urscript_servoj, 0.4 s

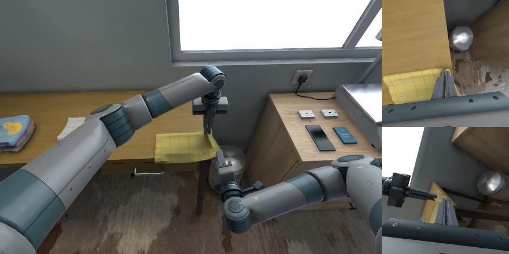R joints 48 35 -109 129 -33 -101 0, 521 -136 871, 94 0 -34, -33 -20 -92, 2. L joints 67 -2 -73 66 62 -96 63, 642 -101 877, -1 0 -100, -1 -100 0, 4. Torso joints 766. Base. Head -3 49. Camera 134 -5 1489, 66 -3 -75, -5 -100 0
servoj([0.8358, 0.6122, -1.9013, 2.2575, -0.5766, -1.7628, -0.0076]) # right
rq_move(251) # right
servoj([1.1608, -0.0422, -1.2752, 1.1571, 1.0744, -1.6685, 1.1052]) # left
rq_move(247) # left
set_torso([0.766])
set_base([0.000, 0.000, 0.0000])
set_head([-0.0504, 0.8509])

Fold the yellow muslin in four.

servoj([0.8760, 0.7162, -1.9447, 2.3070, -0.5848, -1.7179, -0.0551]) # right
rq_move(255) # right
servoj([1.1784, -0.1371, -1.2754, 1.0509, 1.0608, -1.6564, 1.0983]) # left
rq_move(243) # left
set_base([0.000, 0.000, -0.0001])
